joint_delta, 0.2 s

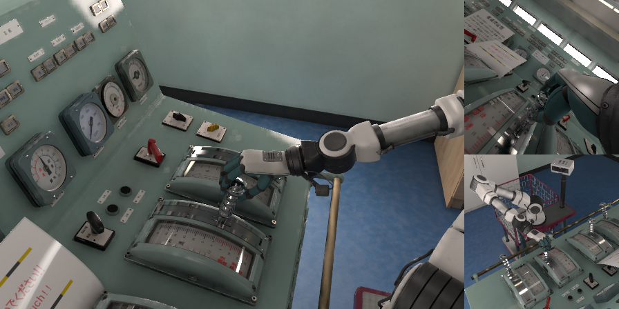R joints -59 -58 -81 143 10 -6 -75, 674 -277 1049, 56 10 -82, 79 25 56, 30, tips 15 20 124, 22 67 126, 4 62 125, -12 57 122. Camera 516 426 1680, 18 -78 -59, -97 -25 4

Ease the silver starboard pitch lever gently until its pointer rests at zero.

R503493502501498500498504t500497500i500502500m500503500r500504500
